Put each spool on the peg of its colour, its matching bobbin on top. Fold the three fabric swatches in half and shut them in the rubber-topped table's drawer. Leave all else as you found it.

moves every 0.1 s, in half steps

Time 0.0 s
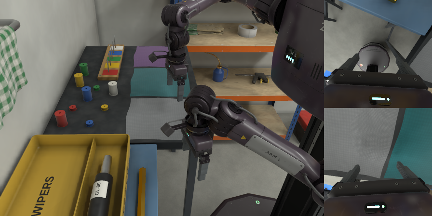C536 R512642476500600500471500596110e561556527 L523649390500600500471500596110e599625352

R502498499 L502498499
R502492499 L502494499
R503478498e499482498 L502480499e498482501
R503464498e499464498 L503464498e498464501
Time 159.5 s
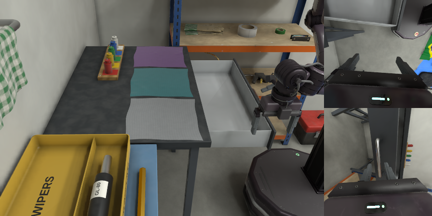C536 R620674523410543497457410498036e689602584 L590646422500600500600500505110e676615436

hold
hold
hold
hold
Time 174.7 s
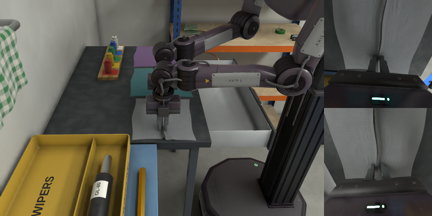C536 R500654471500600500400500496017e579587512 L500654434500600500600500504010e589589417

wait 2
R501502502500500500497 L502502499500500500497
hold
L503502500500500500497
L503502500500500500497
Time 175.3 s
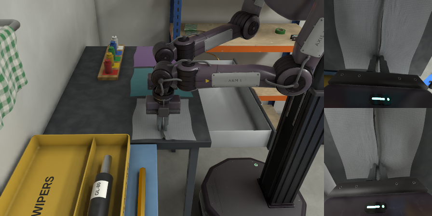C536 R500654471500600500400500496003e579587512 L500654434500600501600500504010e589589417

R502502503500500500505 L503502500500500500497
L500502500500500500503
hold
L503502500
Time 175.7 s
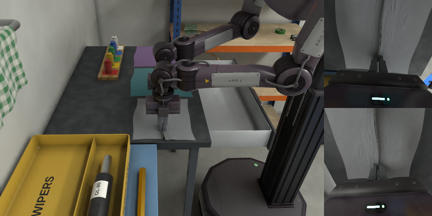C536 R500654471500600500400500496006e580587512 L500654434500600501600500504005e589589417

R501502502502500499495 L503502500500500500495
hold
hold
hold
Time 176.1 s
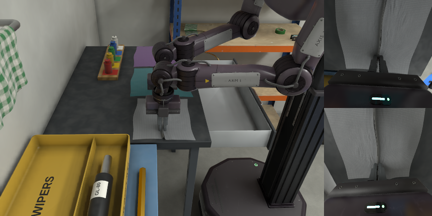C536 R500654471500600500400500496003e579587512 L500654434500600501600500504006e589589417

hold
hold
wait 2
R504492502 L504492499
R504480502498500501500 L504478499497500500500
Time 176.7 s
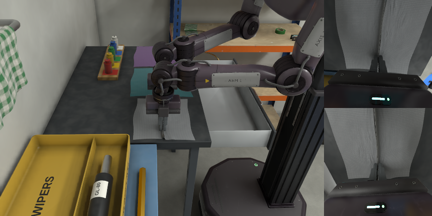C536 R500654471500600500400500496003e579587512 L501654434500600501600500504003e589589417

R504462502 L504460499
R504448502 L507448499
R504438502 L510440500
R507434502 L511434501
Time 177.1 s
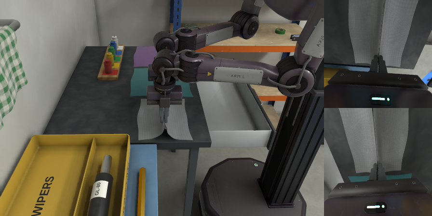C536 R501643472500600499400500496003e580587515 L502643434500600500600500504003e591589416

R511432504 L512432503
R516432508 L517434505500500500500
R523438513 L526438510
R533446520 L535444518
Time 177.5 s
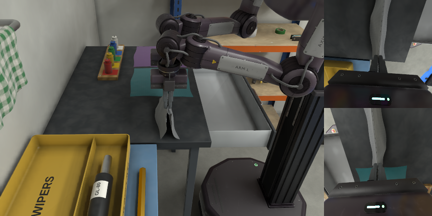C536 R504629473499600499400499496003e580588519 L505629435500600500600500504003e593590416

R552458533 L550458532
R564472546 L563474545
R572490556 L572488553
R577502562 L577500559e537502479
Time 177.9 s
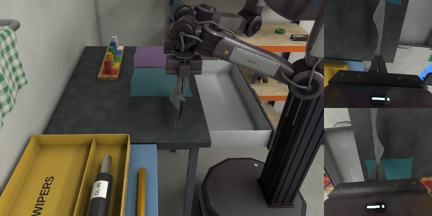C536 R516623482499600499400499496003e590590530 L518622444500600500600500504003e600590414

R578506563 L578506561
R577506559 L576508557
R567512546 L566514545
R554520534503500500500 L556522532
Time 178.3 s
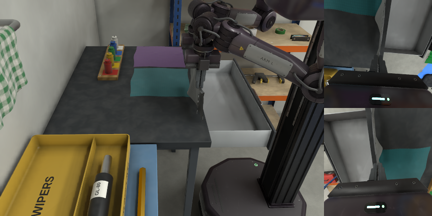C536 R533624494500600499400500496003e607589541 L534624457500600500600500503003e607590409

R549524527 L551524526
R550528524 L551528523
R549546523 L550548522
R544566521 L545570518
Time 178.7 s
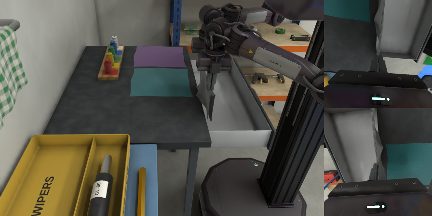C536 R543632500500600500400500496003e619585546 L545631463500600500600500504003e612589404

R531574511 L530578509
R515570503 L517574502
R506554501 L506556498
R503534500 L500538497
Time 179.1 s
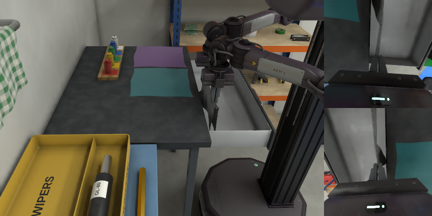C536 R547647501500600500400500496003e627583542 L549646464500600500600500503003e614589402

R503516500 L502520499
hold
hold
hold
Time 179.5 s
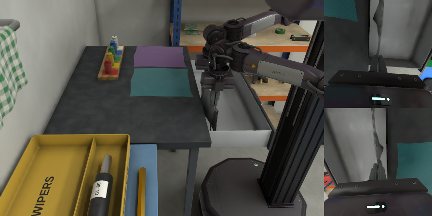C536 R548649502499600500400499496003e627583541 L549649464500600500600500504003e615589402

hold
hold
hold
hold
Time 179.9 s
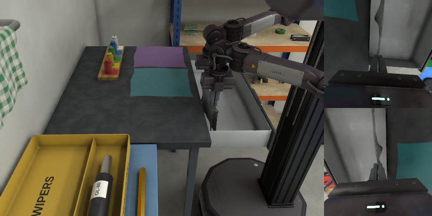C536 R548649502499600500400499496003e627583541 L549649464500600500600500504003e615589402

hold
hold
hold
hold
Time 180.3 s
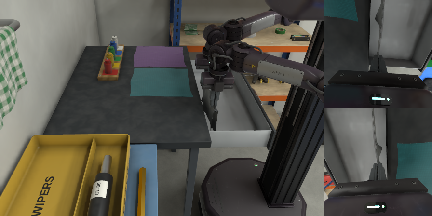C536 R548649501499600500400499496003e627583541 L549649464500600500600500504003e615589402

hold
hold
hold
R494516499 L495516497
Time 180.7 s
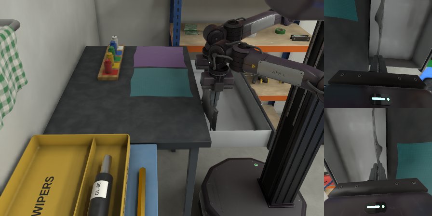C536 R547649501499600500400499496003e627583541 L549649464500600500600500504003e615589402

R489532499502500499500 L486534496
R489534499 L488536497
R493530501 L494530499
R503526500500500503500 L504526499500498503500
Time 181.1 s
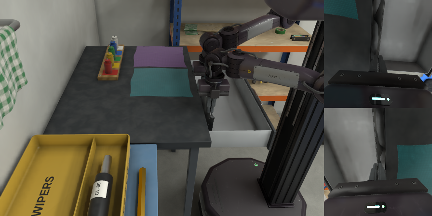C536 R545657501500600500400500496003e625585537 L546657464500600500600500504003e613589404

R510522500 L512522499499498506500
R516518500499500506500 L516520498499500506500
R520516502501500507500 L520518500501500504500
R524516501501500507500 L524518499499500506500
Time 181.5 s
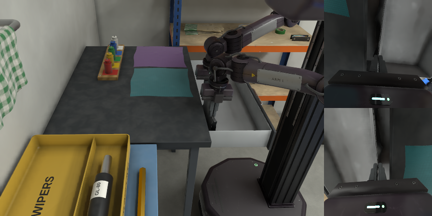C536 R549661501496600500400496496003e629583537 L550661464496600500600504504003e614589401

R527518502501500507500 L530518499499500508500
R531520501500500510500e529484505 L530520499500500510500
R534522501500500510500 L531520501500500510500
R535522503500500510500 L534522501499500508500
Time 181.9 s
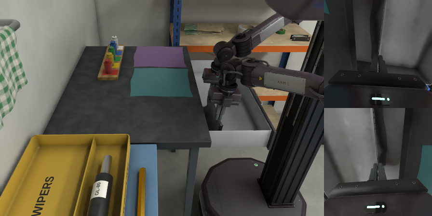C536 R555666501489599500401489496003e635580538 L556666464489599500599511504003e612587394

R535524503500500510500 L536526500499500508500
R534528501500500510500 L536528500500500510500
R534530501499500508500 L536528500500500510500e490496487
R534528501499500508500 L534528501499500508500
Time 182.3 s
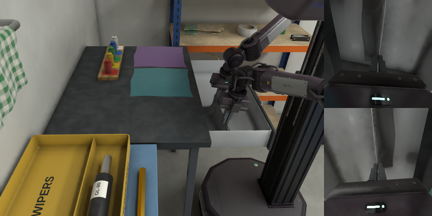C536 R563672502483599499402483496003e641576540 L564672464482598499598518504003e610586389

R532528502500500510500 L534528501499500508500
R532528502500500510500 L530528499500500510500
R528526501500500510500 L528526501500500510500
R526524500501500507500 L524524499499500508500
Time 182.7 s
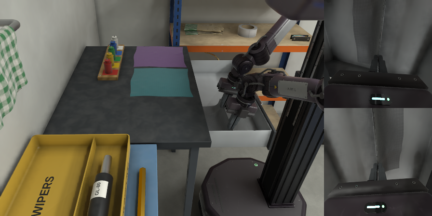C536 R569678502476597499403476496003e644573541 L570678464475597499597525504003e607586389

R521522501501500504500 L523522500
R517518502 L518520501
R512514503 L513516500
R507508502 L507508499
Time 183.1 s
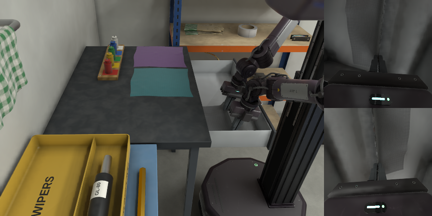C536 R573682502475597499403475496003e644573541 L574682465474597499597526504003e608587391

R503502500
R500500500
hold
R500500500500500500510 L500500500498500501510
R503500500500500500509 L503500500500502500509
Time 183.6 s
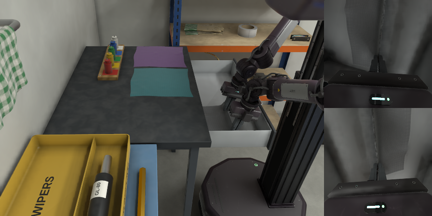C536 R573682502475597499403475496003e644573541 L574682465474597499597526504003e608587391

R506500501499500498521 L506498501500502497521
R508500501499500496500 L510498500501500494500
R510498500501500492525 L511498501499500493523
R513498500501500492500 L514498502501500492500
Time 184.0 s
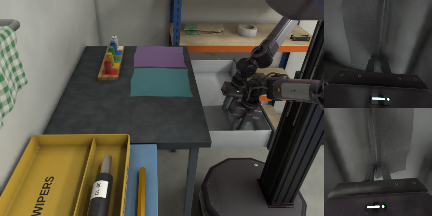C536 R574682503478598499402478496027e644573541 L576682465478598499597522503024e609587391

R514496499501500492513 L514498502501500492516
R513492500501500492500 L513494500500500490500
R509488498500500490504 L507486499500500490504
R507478499500500490500 L506476501500500490500
